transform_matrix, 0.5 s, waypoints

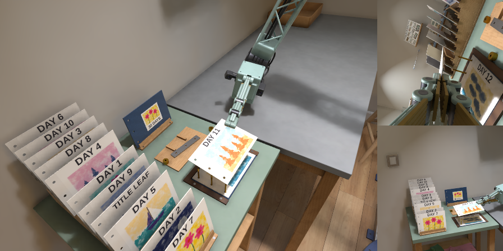R 804 18 108, -2 99 -11, 17 -11 -98, 1. Base. Camera 664 544 574, 36 -66 -66, -90 -42 -7
matrix: 0.985 0.170 -0.020 0.804 0.039 -0.109 0.993 0.018 0.167 -0.979 -0.114 0.108; gripper: 0.001
base: 0.000 0.000 0.000

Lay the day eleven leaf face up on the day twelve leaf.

matrix: 0.999 -0.014 -0.032 0.803 0.031 -0.083 0.996 0.008 -0.016 -0.996 -0.083 0.075; gripper: 0.000
